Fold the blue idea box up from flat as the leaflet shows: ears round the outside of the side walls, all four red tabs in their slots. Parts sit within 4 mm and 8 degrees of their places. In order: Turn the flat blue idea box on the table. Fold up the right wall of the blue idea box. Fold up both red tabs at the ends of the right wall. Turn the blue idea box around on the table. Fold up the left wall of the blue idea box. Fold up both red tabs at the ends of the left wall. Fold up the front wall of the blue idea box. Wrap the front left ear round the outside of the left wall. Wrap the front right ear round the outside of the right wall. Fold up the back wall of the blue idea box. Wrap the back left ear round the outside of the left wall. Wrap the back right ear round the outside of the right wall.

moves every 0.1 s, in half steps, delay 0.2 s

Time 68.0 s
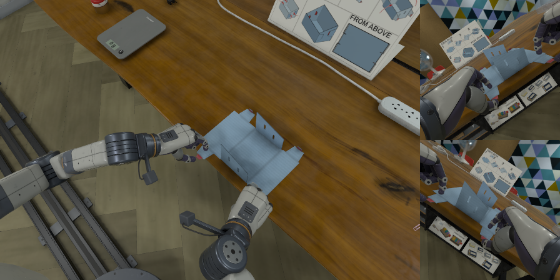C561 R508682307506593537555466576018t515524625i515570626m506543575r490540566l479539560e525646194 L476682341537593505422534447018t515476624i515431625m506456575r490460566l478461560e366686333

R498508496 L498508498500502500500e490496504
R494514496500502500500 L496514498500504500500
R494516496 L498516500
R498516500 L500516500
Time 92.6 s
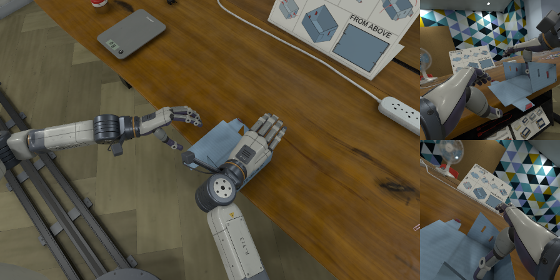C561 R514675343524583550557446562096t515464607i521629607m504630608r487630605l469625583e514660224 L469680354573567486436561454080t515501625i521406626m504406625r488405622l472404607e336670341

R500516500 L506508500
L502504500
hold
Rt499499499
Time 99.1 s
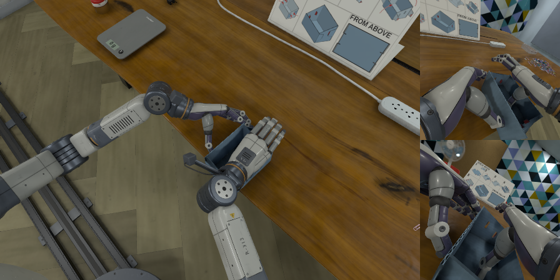C561 R514678343523584549558448563096t515463605i521629607m504630608r487630605l469625583e513661224 L499674346546558432417500444096t515518620i520389622m504388623r487388619l472390598e383676340

L490502498500526500500i502499497
L494500500500518500500i502502499
Rt500496496 L498500500
Li501504502
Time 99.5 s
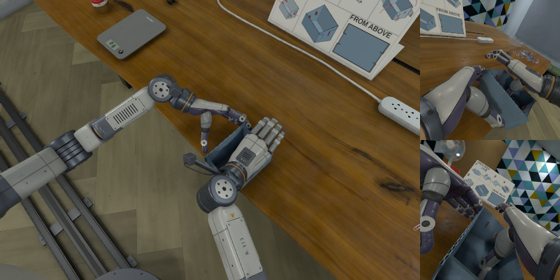C561 R514678343522584549558448563096t515463605i521629607m504630608r487630605l469625583e513661224 L496674346532557424408500461096t515518620i521384617m503386622r487388619l472390599e387673341

Li500505503m501503501
Li500506504
R502522500 L500502510500492500500i500507504m502504501
R502520500 L500500524502480498500
R502518500 L492492532506474494500i500506503m501502500
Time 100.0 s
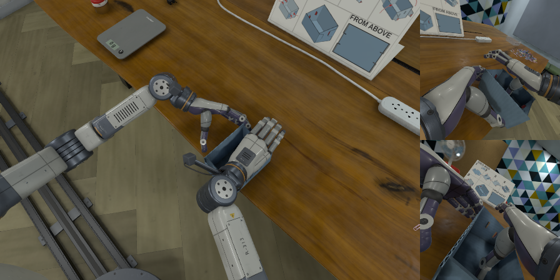C561 R514678343522584549558448563096t514463605i521629607m504630608r487630605l469625583e513661224 L496674346531557424407500462096t515518620i521384618m503386622r487388619l472390599e387672341

R502516500 L484480530512472490500i500502501m499499499
R502514500 L478470528516474488500i500498500
R502512500 L476468526516476486500
R510510508 L472472522516482486500m500499500
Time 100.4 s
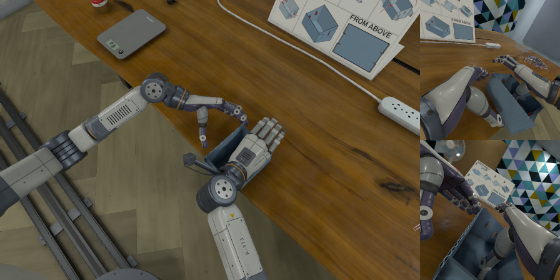C561 R514678343523584549558448563096t515463605i521629607m504630608r487630605l469625583e513661224 L495671351545559433415506448096t515518620i521392622m505390622r487388619l472390599e381674341

R520512518t500496497 L470478518518488488500
R530512526t500496497 L470480516518490488500
R532512530 L472482516518490488500e458502502
R532512530e494496516 L472482518518490490500
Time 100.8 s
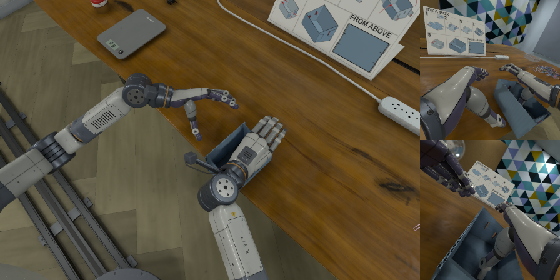C561 R515678344523584549558448563096t515462604i521629607m504630608r487630605l469625583e513661225 L489665356559561448424521438096t515518620i522389621m504388622r487388619l472390599e371676342

R532512528e494496516 L470484518518492490500
R534512528t497497497e494496516 L470482516518492490500
R532510528 L472484516518492490500
R526510522t496497497 L480488514512494492500
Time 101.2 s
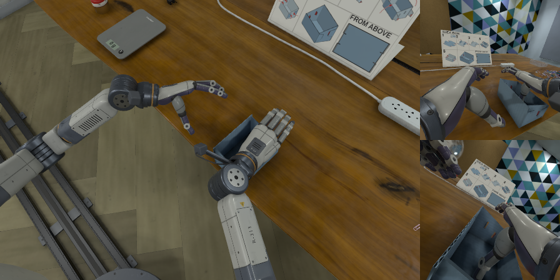C561 R521678350523584549558448563096t517462604i521629607m504630608r487630605l469625583e512658229 L483661360568562461431536437096t515518620i522389621m504388622r487388619l472390599e363676342

hold
Rt496497497 L500500502
hold
hold
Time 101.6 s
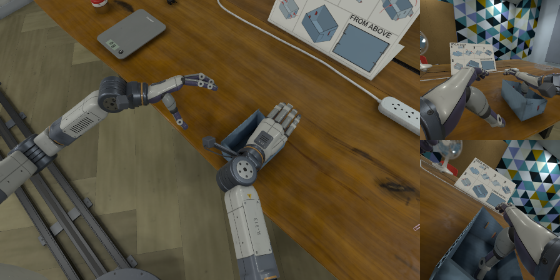C561 R525678354523584549558448563096t516462605i521629607m504630608r487630605l469625583e512657232 L479658363573561470436545438096t515518620i522389621m504388622r487388619l472390599e357677341

hold
L502504502
L504506504
hold
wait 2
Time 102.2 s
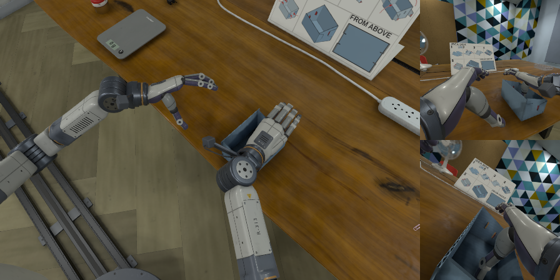C561 R525678354523584549558447562096t515463605i521629607m504630608r487630605l469625583e512657232 L479658363573561469436545438096t515518620i522389621m504388622r487388619l472390599e358677341

R506492500 L494496500508498500500
R506468498t496497497 L486490496514496500500
R502440496 L480486494516494500500
R496422492t501499500e516464496 L480486492516496498500
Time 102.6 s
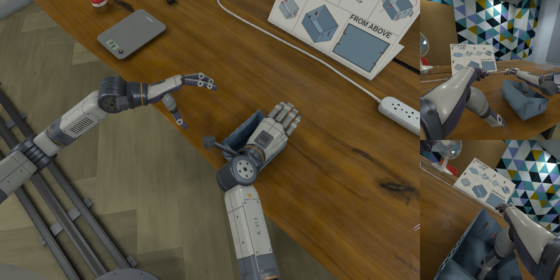C561 R526677353524584549558447562096t513463605i521629607m504630608r487630605l469625583e512657232 L478658363573562472436547439096t515518620i522389621m504388622r487388619l472390599e357677341

R498412490t503500501e518456496 L480486494516496498500
R498410486502498498500e518456496 L480488496514496500500
R494412474504498498500t502501501e522462482 L482486494514496500500
R492422456506498498500 L482486494516496498500
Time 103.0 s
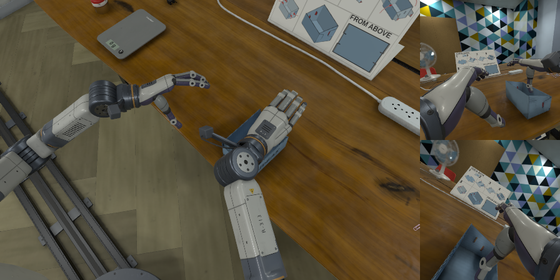C561 R525660352524583550557446562096t514463605i521629607m504630608r487630605l469625583e515650231 L474655362575564482439555443096t515518620i522389621m504388622r487388619l472390599e353677340

R490440434510496496500 L480486494516494498500
R488456420512494494500 L480486494516494500500
R486466414514492494500 L482488494516496500500
R486466412516492496500e522502412 L482488494516496498500
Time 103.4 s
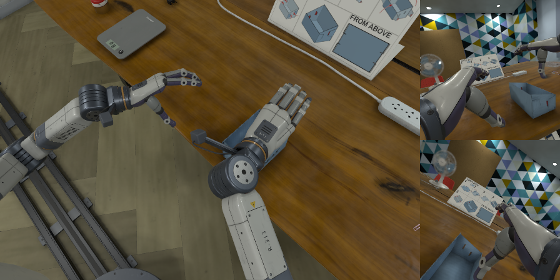C561 R523645341526579556554440559096t515464606i521629607m504630608r487630605l469625583e520645224 L470652362576565493442562447096t515518620i522389621m504388622r487388619l472390599e349677339

R486466412514492496500 L480486494516496498500
R486468418514494494500 L482488494514496500500
R492482448508496496500 L490492498508498500500
R498494482
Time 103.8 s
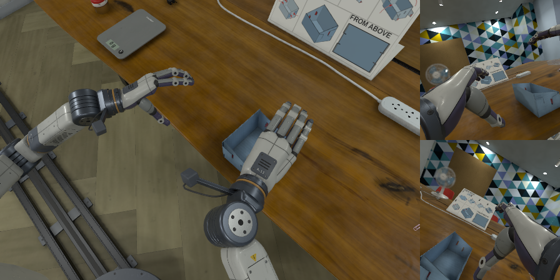C561 R519636321526570566548431554096t515464606i521629607m504630608r487630605l469625583e525646201 L465648361576564504444569454096t515518620i522389621m504388622r487388619l472390599e345677338

L500502502500500500500
hold
hold
hold
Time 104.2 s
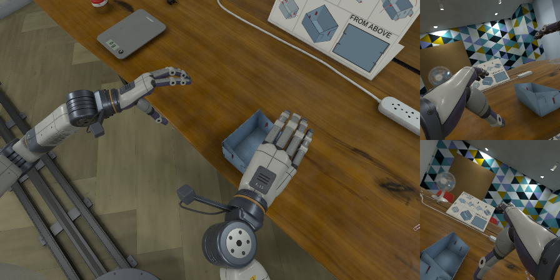C561 R519635319526569567547430554096t515464606i521629607m504630608r487630605l469625583e525646199 L465648361576564505444569454096t515518620i522389621m504388622r487388619l472390599e344677338

hold
hold
hold
hold
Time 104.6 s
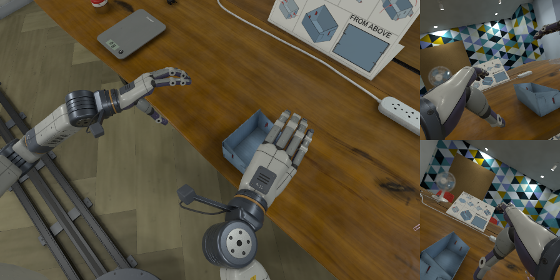C561 R519635319526570567547430554096t515464606i521629607m504630608r487630605l469625583e525646199 L465648361576564505444569454096t515518620i522389621m504388622r487388619l472390599e344677338

hold
hold
hold
hold
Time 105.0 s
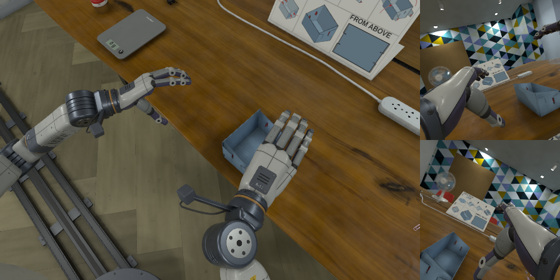C561 R519635319526570567547430554096t515464606i521629607m504630608r487630605l469625583e525646199 L465648361576564505444569454096t515518620i522389621m504388622r487388619l472390599e344677338

done
